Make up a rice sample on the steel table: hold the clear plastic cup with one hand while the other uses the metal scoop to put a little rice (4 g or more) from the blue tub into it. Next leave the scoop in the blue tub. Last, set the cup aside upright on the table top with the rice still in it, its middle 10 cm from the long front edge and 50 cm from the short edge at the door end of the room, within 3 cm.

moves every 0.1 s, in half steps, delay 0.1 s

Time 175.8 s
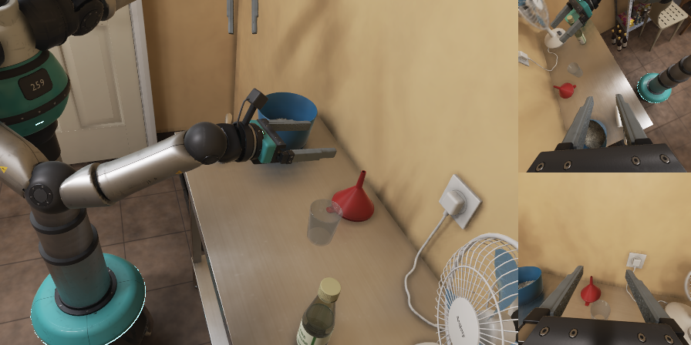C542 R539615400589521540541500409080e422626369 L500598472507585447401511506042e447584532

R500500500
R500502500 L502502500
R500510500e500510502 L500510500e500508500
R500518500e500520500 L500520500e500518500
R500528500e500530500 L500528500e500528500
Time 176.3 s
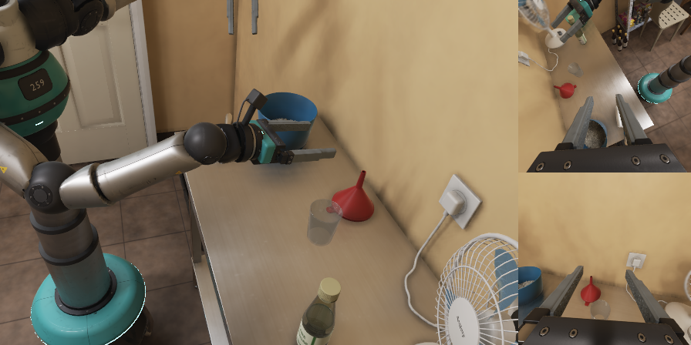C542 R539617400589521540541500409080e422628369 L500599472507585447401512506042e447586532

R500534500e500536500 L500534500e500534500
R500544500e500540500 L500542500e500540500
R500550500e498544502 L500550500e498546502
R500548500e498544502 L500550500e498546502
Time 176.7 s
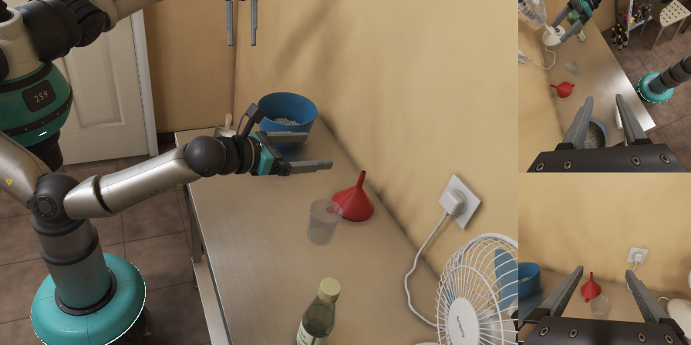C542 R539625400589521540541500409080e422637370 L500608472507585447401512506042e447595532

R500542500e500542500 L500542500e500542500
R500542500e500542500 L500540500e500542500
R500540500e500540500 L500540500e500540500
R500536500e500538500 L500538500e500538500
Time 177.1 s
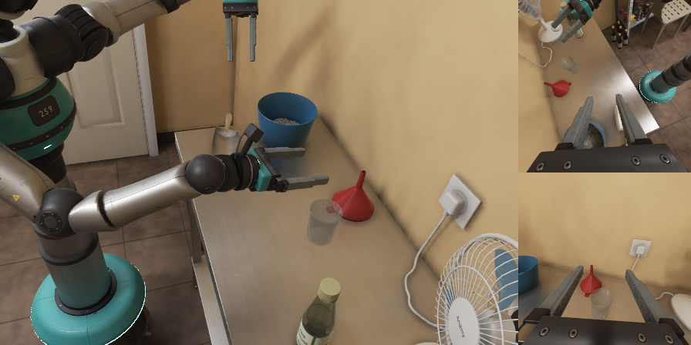C542 R539635400589521540541500409080e422646370 L500617472507585447401512506042e446604533

R500538500e500538500 L500538500e500538500
R500540500e500540500 L500540500e500538500
R500540500e500538500 L500538500e500538500
R500538500e500538500 L500538500e500538500
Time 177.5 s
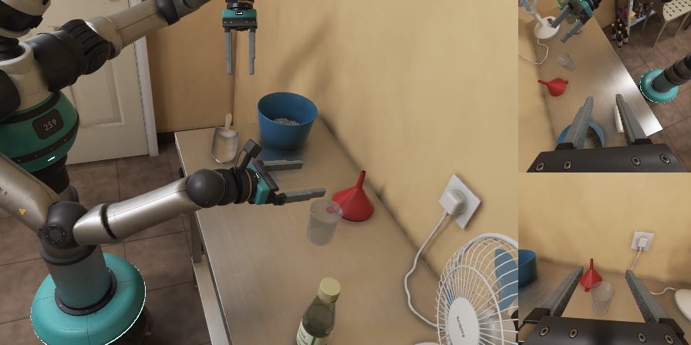C542 R539643400589521540541500409080e422654370 L500626473507585447401512506042e446612533

R500538500e500538500 L500536500e500538500
R500538500e500538500 L500538500e500538500
R500538500e500538500 L500538500e500538500
R500538500e500538500 L500538500e500538500
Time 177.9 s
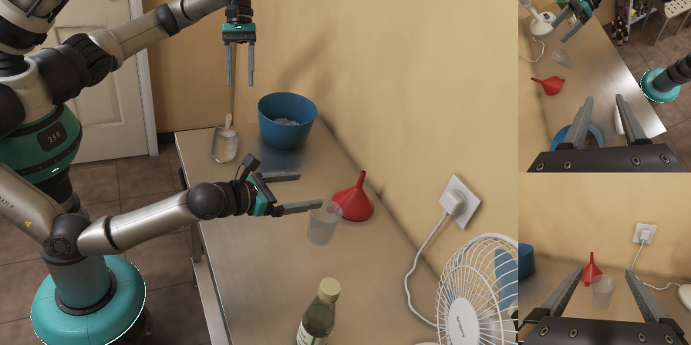C542 R539652400589521540541500409080e422662370 L500634473507585447401512506042e446620533

R500538500e500538500 L500538500e500538500
R500538500e500538498 L500536500e500538500
R500540500e500540500 L500538500e500540500
R500538500e502540500 L500538500e500540500
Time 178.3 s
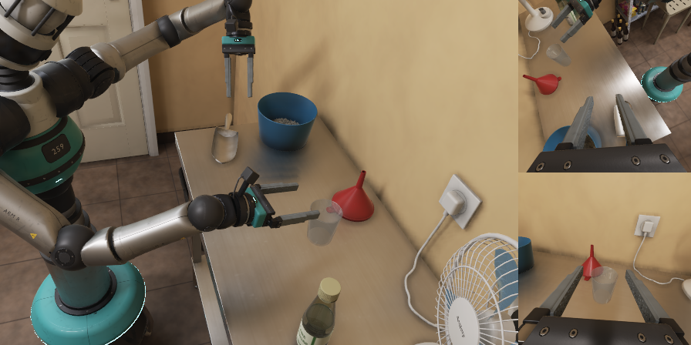C542 R539660400589521540541500409080e422671370 L500642472507584447401512506042e446629533

R500540500e500540500 L500542500e500540500
R500538500e500538500 L498540500e500540500
R500540500e500540500 L500540500e500540500
R500540500e500540500 L500540500e500540500
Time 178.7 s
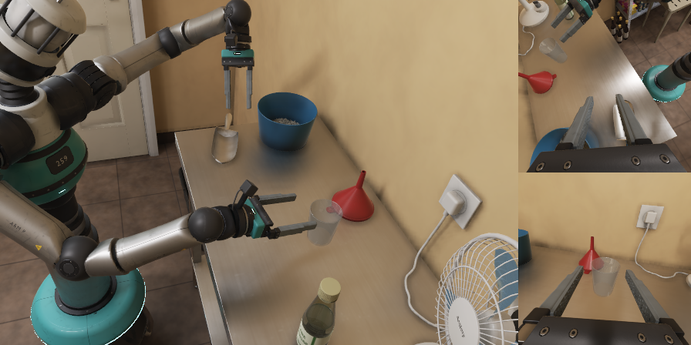C542 R539668400589521540541500409080e422679370 L500651472507584447401512506042e446637533

R500538500e500540500 L500538500e500538500
R500538500e500540500 L500538500e500538500
R500540500e500540500 L500540500e500540500
R500536500e502538498 L500536500e502538498
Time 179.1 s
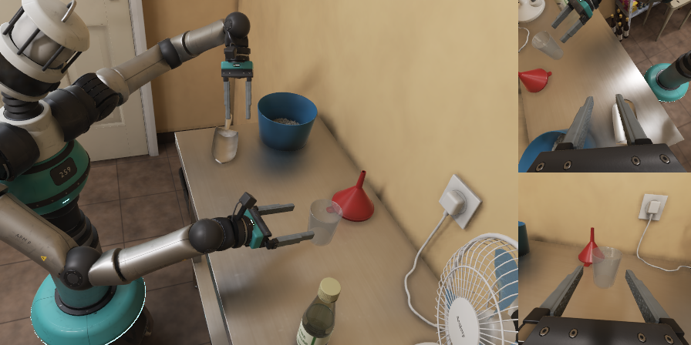C542 R539677400589521540541500409080e422688370 L500659472507585447401512506042e446646533

R500528500e503534497 L500528500e503532497
R500518500e502524498 L500518500e502522498
R500510500 L500508500
L500502500
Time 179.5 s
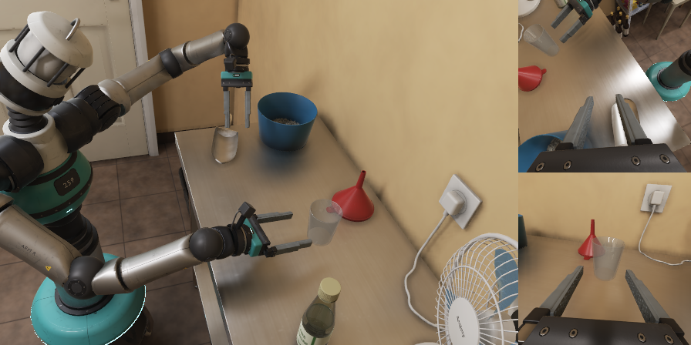C542 R539682400589521540541500409080e422693369 L500665472507585447401512506042e447651532

hold
R500502500
hold
hold
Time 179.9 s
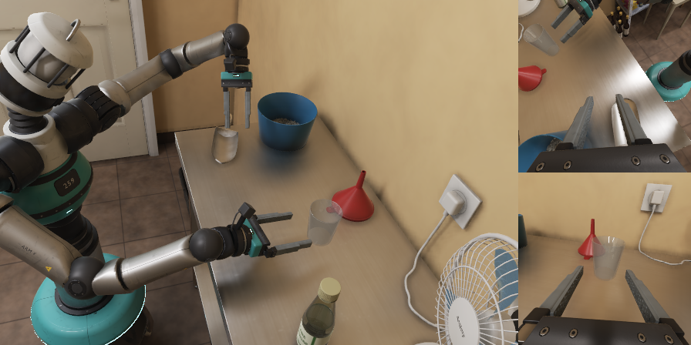C542 R539682400589521540541500409080e422693369 L500665472507584447401512506042e447651532

R510502502500506500500
R521504507500510502500e513502535
R538508514500510502500
R555514522
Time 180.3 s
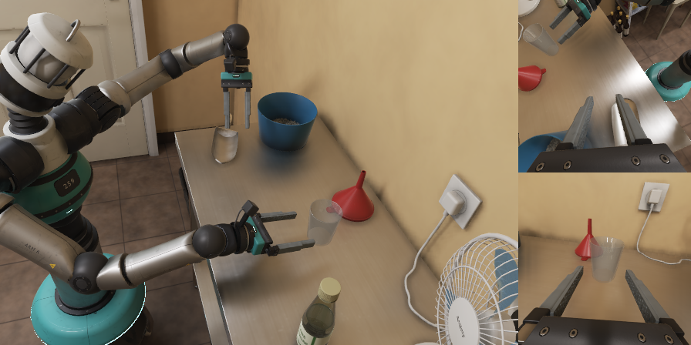C542 R544684402591522536536500407080e425692375 L500665473507585447401512506042e447651532

R559510523
R549506521
R538502514
R532500511
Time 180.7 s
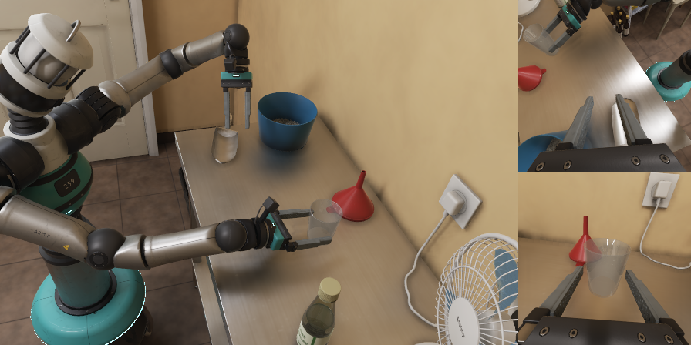C542 R554685406591521535536500407080e432680382 L500665472507585447401512506042e447651532

R523502507
hold
hold
R500500500500500500494
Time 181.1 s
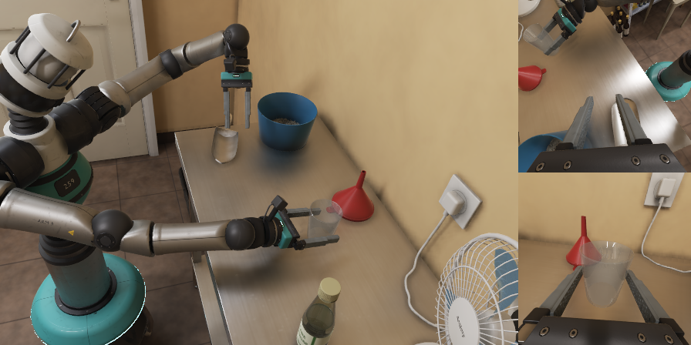C542 R557685407591522535536500407080e435673386 L500665472507585447401512506042e447651532

hold
hold
R500498500500500500494
hold
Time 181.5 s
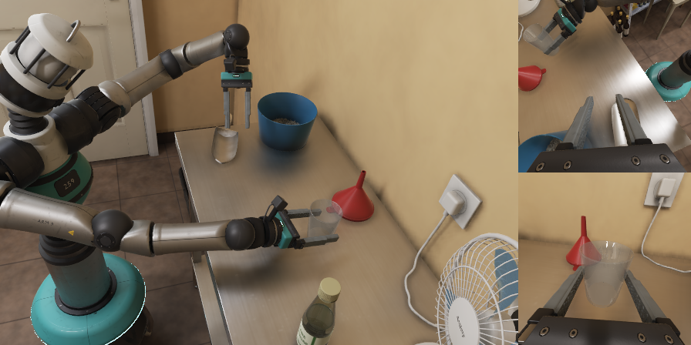C542 R557685407591522535536500407071e435673386 L500665472507584447401512506042e447651532

R500500500500500500494
hold
R500500500500500500494
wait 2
R500498500 L500498500
R500490500e498490498 L500490500e500488500
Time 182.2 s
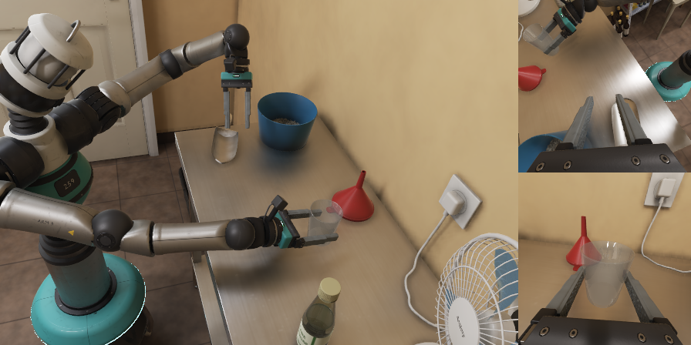C542 R557685407591522535536500407070e435673386 L500665472507585447401512506042e447651532

R500476500e498476498 L500478500e500476500
R500462500e500464498 L500464500e500464500
R500452500e501460496 L500452500e502456498
R500456500e498462498 L500454500e502456498
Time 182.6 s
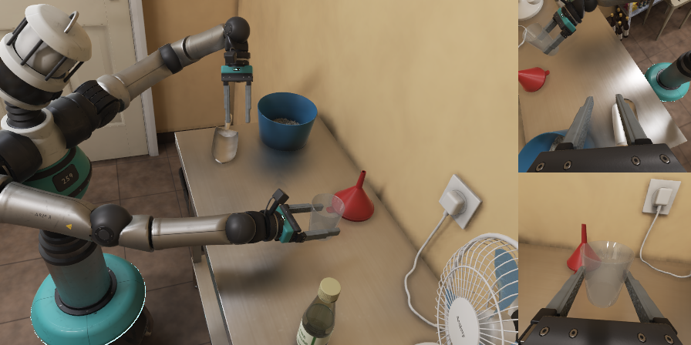C542 R557677407591522535536500407070e435666385 L500657473507584447401512506042e447644532

R500462500e498464500 L500460500e500460500
R500468500e498466500 L500466500e500464500
R500464500e498466500 L500464498e500464500
R500464500e498466500 L500464498e500464500
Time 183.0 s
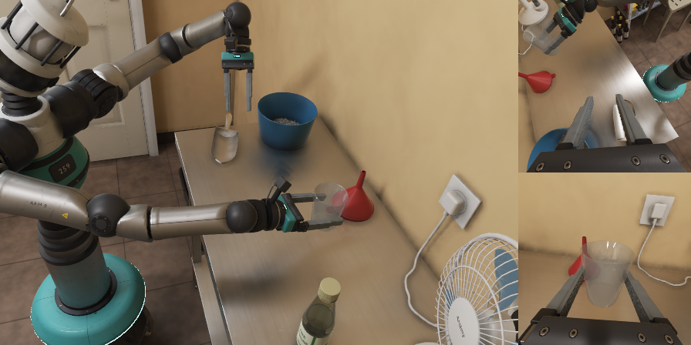C542 R557669407591522535536500407070e435658385 L500649472507585447401512506042e447636532

R500466500e500466500 L500466500e500466500
R500468500e498466500 L500468500e500468500
R500466500e498466500 L500466500e500466500
R500466500e498466500 L500466500e500466500
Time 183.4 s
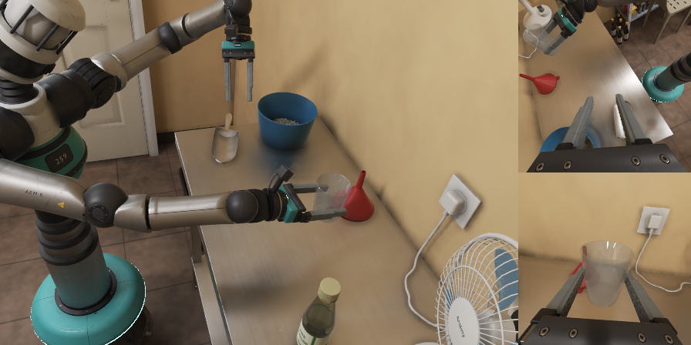C542 R557662407591522535536500407070e435651385 L500642472507585447401512506042e447628532

R500464500e500466500 L500464500e500466500
R500466500e500466500 L500468500e500468500
R500470500e500468500 L500470500e500468500
R500476500e500470502 L500476500e498472502
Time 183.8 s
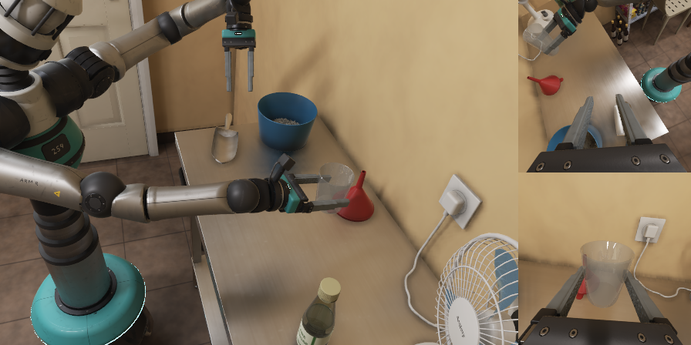C542 R557654407591522535536500407070e435644385 L500634472507585447401512506042e447621532

Re499478504 Le497482503
R500498500
L500500502
R500498500
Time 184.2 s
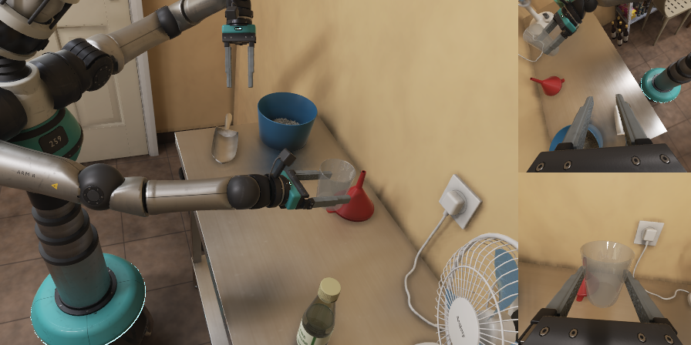C542 R557653407591522535536500407070e435641386 L500633472507585447401512506042e447619532

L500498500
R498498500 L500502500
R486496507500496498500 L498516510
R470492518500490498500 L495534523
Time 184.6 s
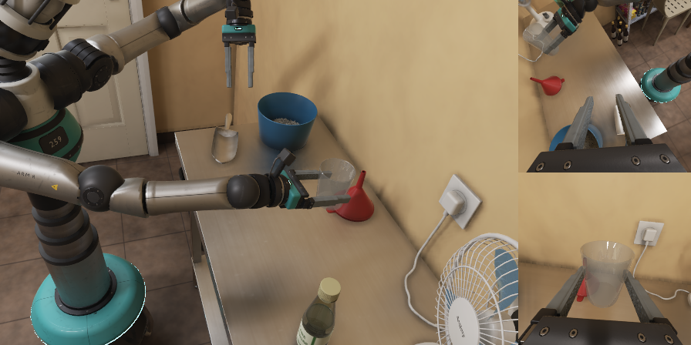C542 R556652407591521536537500407070e434643384 L500634473507585447401512506042e446621532

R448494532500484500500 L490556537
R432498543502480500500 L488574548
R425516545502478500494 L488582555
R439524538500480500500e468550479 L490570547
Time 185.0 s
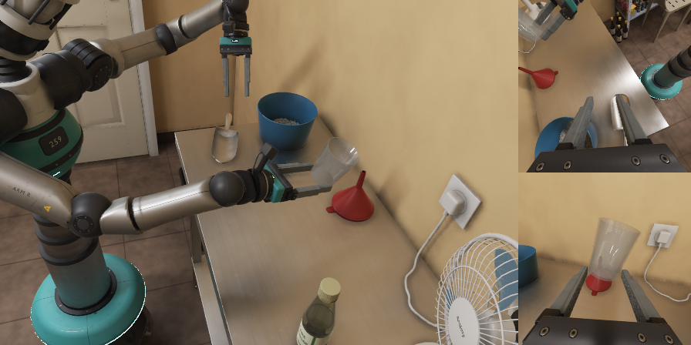C542 R543653415586521547548500412059e427658379 L498649483507584447401512506042e442637534

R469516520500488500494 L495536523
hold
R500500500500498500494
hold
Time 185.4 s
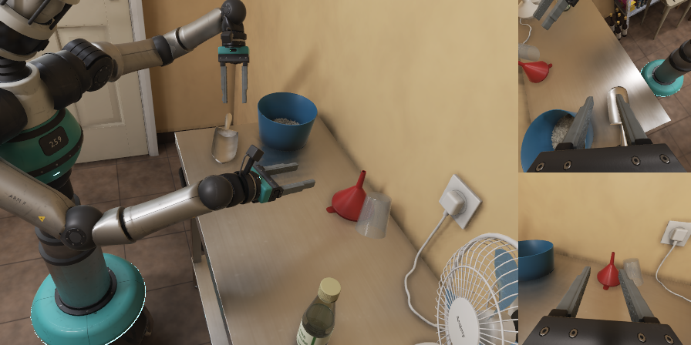C542 R539655418583521552553500415047e425661377 L497653486507584447401512506042e440641534

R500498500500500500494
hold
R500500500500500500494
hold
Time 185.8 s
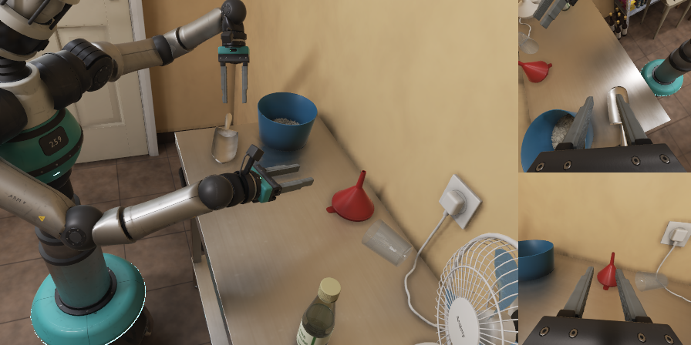C542 R539655418583521552553500415035e425661377 L497653486507585447401512506042e440641534

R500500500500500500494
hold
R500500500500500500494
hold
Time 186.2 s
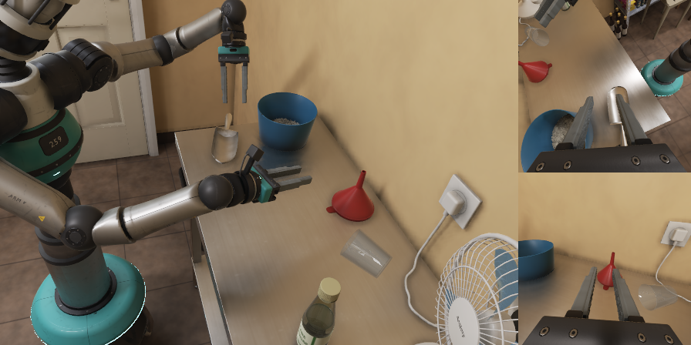C542 R539655418583521552553500415023e425661377 L497653486507585447401512506042e440641534

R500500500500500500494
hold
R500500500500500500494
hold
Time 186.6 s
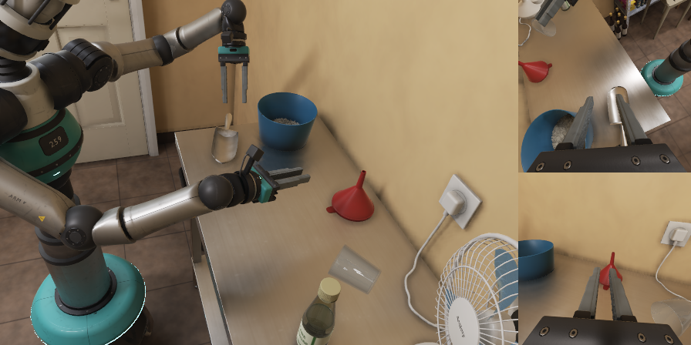C542 R539655418583521552553500415011e425661377 L497653486507585447401512506042e440641534

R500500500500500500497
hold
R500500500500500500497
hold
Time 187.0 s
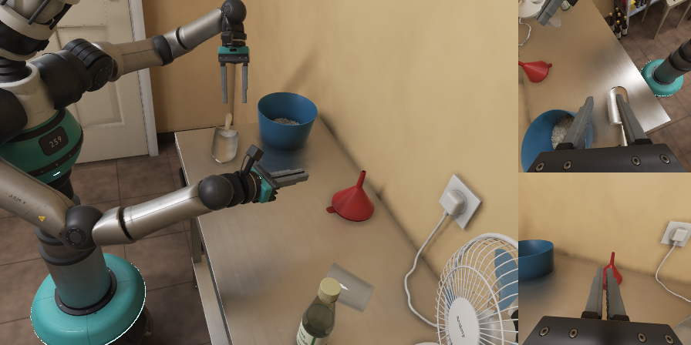C542 R539655418583521552553500415000e425661377 L497653486507585447401512506042e440641534

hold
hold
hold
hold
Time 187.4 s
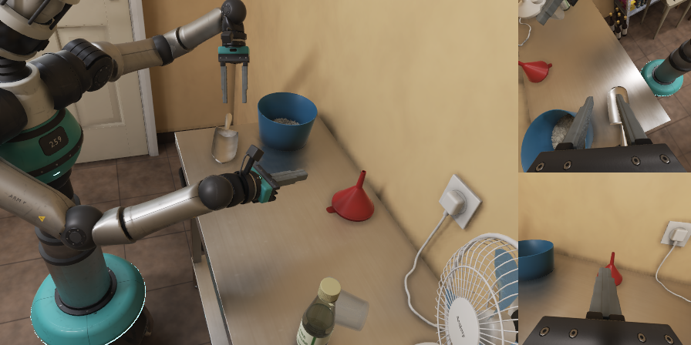C542 R539655418583521552553500415000e425661377 L497653486507585447401512506042e440641534

hold
R487502485500500502540 L508504479500500492488
R473506466498500502540 L518508455497500483500
R459512444497500503540 L526512428496500472500
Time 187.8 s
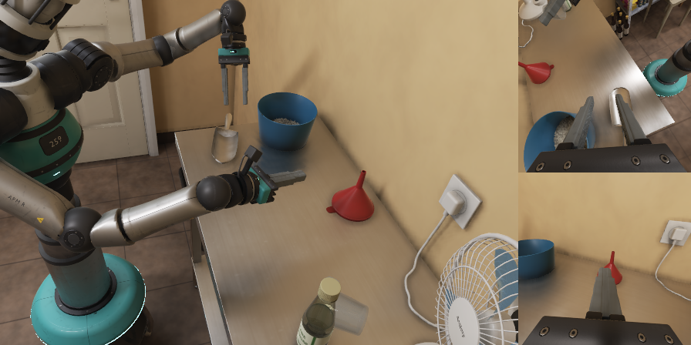C542 R536656415583522551553500415008e423663374 L499654481512584446402517506032e440642533

R447514433497498505540 L533516413495498466500
R440516426497498505540 L534516407493498464500
R439516422496498507540 L536514405494498462500
R439516422496498507540e448514436 L537514404494498460500
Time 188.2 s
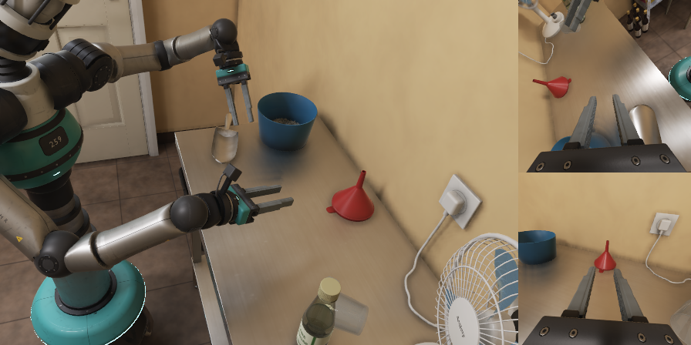C542 R524659399581527551553500415044e413669363 L506658462533576444409542504030e440645532

R439516422497498505537 L536512405494498462500
R439516424497498505500 L536512407494498462500
R442516426496498507500 L536510409493498464500e531434500
R455512441497498505500 L526508428494500470500e531430496
